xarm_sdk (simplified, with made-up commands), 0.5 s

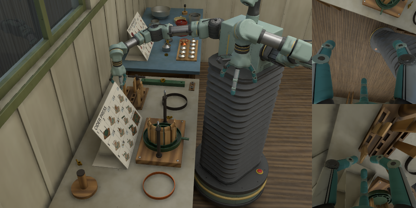R 554 -524 882, 0 0 -100, -68 74 0, 35, tips 0 -26 146, 22 13 146, -22 13 146. L 398 230 1211, 0 0 -100, 0 -100 0, 142, tips 0 82 147, 71 -41 147, -71 -41 147. Base. Camera 1344 901 1926, -48 -64 -60, -79 62 -2
right.set_servo_cartesian([553.9, -523.7, 882.3, -179.9, -0.2, -137.5])
right.set_gripper_position(208)
right.move_thumb(0.0, -25.7, 146.1)
right.move_index(22.1, 12.6, 146.3)
right.move_middle(-21.7, 12.7, 146.1)
left.set_servo_cartesian([398.5, 230.4, 1211.4, -180.0, 0.1, 0.0])
left.set_gripper_position(850)
left.move_thumb(0.0, 82.0, 146.6)
left.move_index(71.1, -41.0, 146.5)
left.move_middle(-71.1, -41.0, 146.5)
base.move(0.0, 0.0, 0.0)

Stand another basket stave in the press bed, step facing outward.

right.set_servo_cartesian([552.8, -523.0, 852.3, -180.0, -0.2, -138.0])
right.set_gripper_position(124)
right.move_thumb(0.0, -18.2, 146.1)
right.move_index(15.0, 8.9, 146.4)
right.move_middle(-15.9, 9.5, 146.2)
left.set_servo_cartesian([398.7, 230.4, 1211.3, -180.0, 0.0, 0.0])
